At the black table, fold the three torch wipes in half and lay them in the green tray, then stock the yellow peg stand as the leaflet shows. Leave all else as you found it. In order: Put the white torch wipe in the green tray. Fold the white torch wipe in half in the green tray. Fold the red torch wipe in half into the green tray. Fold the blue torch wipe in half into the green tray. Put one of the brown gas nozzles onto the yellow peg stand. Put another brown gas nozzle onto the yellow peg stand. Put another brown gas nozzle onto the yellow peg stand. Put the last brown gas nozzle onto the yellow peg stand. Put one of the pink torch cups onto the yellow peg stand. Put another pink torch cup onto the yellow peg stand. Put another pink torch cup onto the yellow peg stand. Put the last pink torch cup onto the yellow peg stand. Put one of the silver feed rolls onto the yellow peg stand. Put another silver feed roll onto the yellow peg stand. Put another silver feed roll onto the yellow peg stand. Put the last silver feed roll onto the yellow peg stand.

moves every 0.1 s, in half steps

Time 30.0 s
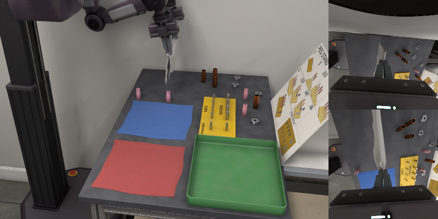C531 R501644612520598496597480484002e466553548 L508643655520598497597479485002e420625673

hold
hold
hold
hold
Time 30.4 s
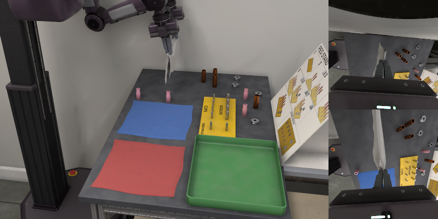C531 R501643612520598497597480484002e466553547 L508643655520598497597479485002e420625672

hold
R496500499
hold
hold
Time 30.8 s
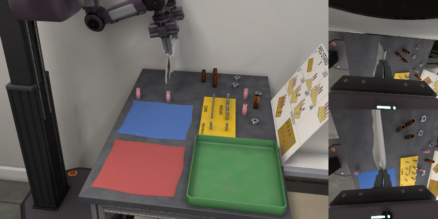C531 R501644612520598497597480484002e466553547 L508643655520598497597479485002e420625672

R498498499
hold
hold
hold
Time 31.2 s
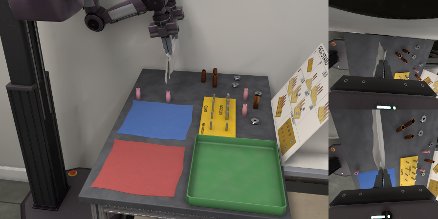C531 R501644612520598497597480484002e466553548 L508643655520598497597479485002e420625672

hold
hold
B500499500
B501493500
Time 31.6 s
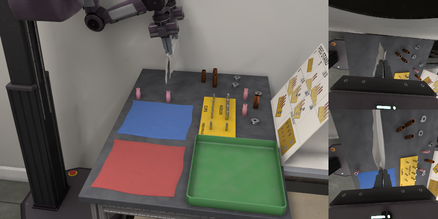C531 R501644612520598497597480484002e466553547 L508643655520598497597479485002e420625672

B502481500
L498496493 B503468500
B504457500
B505448500
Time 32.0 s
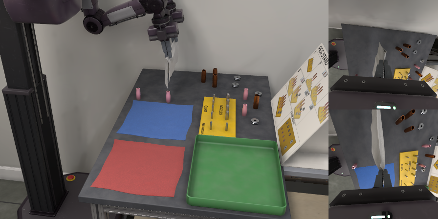C531 R501644600520598496597480484002e465553534 L508643643520598496597479485002e419625660

B505442500
B506438500
B506437500
B506439500
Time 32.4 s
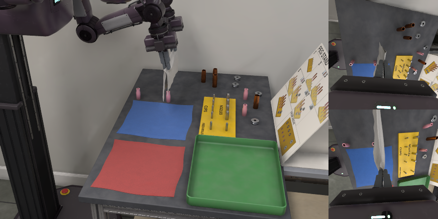C531 R499644572520598497597480484002e463553508 L506643615521598497597479485002e417625633

B505444499
B505450499
B504458500
B503469501
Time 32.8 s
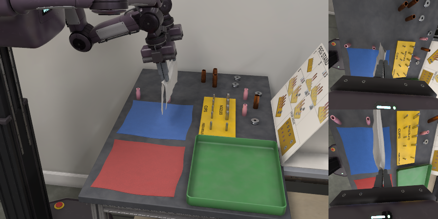C531 R497644549520598497597480484002e462553486 L505643592520598497597479485002e416625610

B502481500
hold
hold
hold
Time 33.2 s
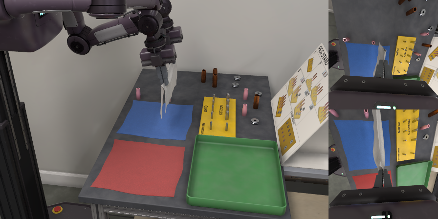C531 R497644544520598497597480484002e462553481 L504643587521598497597479485002e415625605

hold
hold
hold
hold
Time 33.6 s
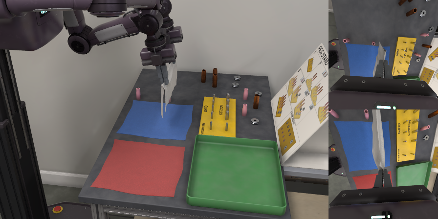C531 R497644545520598497597480484002e462553480 L504643588520598497597479485002e416625606

hold
hold
hold
hold
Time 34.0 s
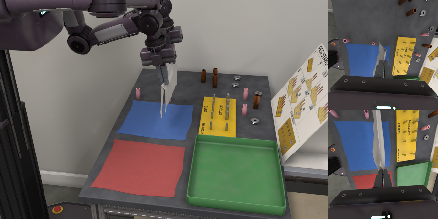C531 R497644545520598497597480484002e462553481 L504643588520598497597479485002e416625605

hold
hold
hold
hold
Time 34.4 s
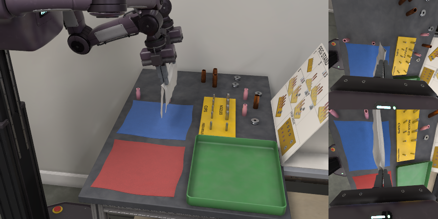C531 R497644545520598497597480484002e462553481 L504643587520598497597479485002e416625605

hold
hold
R502498484501500498500 L502498484501500498500
R507498469499500496500 L509498469499500496500
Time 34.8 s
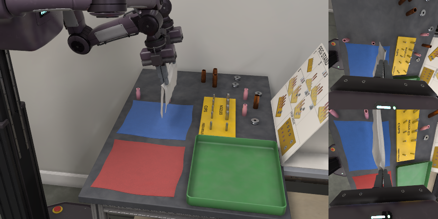C531 R497644544521598497597479484002e462553479 L505643587521598497597479485002e416625605

R514496454500500494500 L513496456500500494500
R519496445498500493500 L517496445498500493500
R522498438498500493500 L522498438499500491500
R523498434499500491500 L523498434497500490500
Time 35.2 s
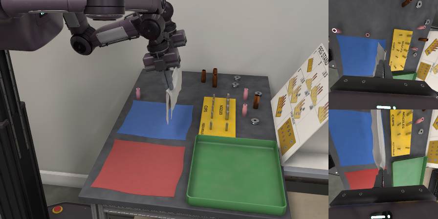C531 R502643533525597496595474485002e461552470 L509643575526597496595474485002e420625603

R523498434499500491500 L523496436497500490500
R525498437497500490500 L525496437499500491500
R526496437497500490500 L526498437499500491500
R526496439500500489500e488488455 L526498439497500490500
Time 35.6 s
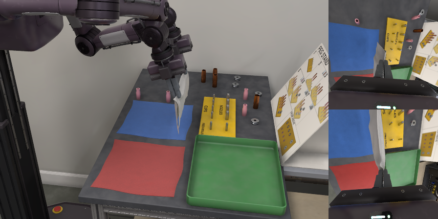C531 R508643519532595495593468485002e459551459 L515643562532595495594468485002e425624598

R526498439500500489500 L527496442498500489500
R527496442499500491500 L527496442500502489500
R528496444499500491500 L526498444499502491500
R530498445499500491500 L528498446497500490500
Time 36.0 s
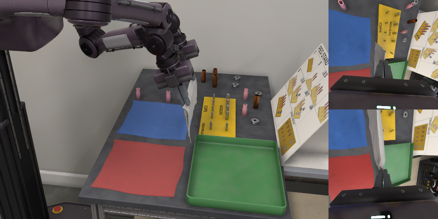C531 R515643506538592494591461485002e456549450 L522643549538592494591462485002e430624592

R529498447497500490500 L529496449497500490500
R531496449497500490500 L531496449499500491500
R532496452499500491500 L532496452499500491500
R531498454499500491500 L531498454497500490500
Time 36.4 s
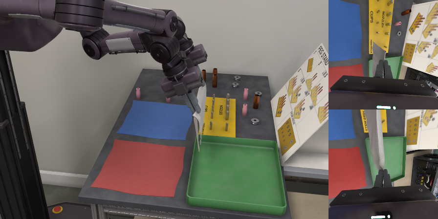C531 R522642495544589493588455486002e453549443 L529643538544590493588456486002e435622584

R531498454498500489500e491500482 L531498456498500489500
R531498456498500489500e492494487 L532496458498500489500
R534496459499500491500e495500490 L532496458497500490500
R534498459499500491500 L532498458497500490500
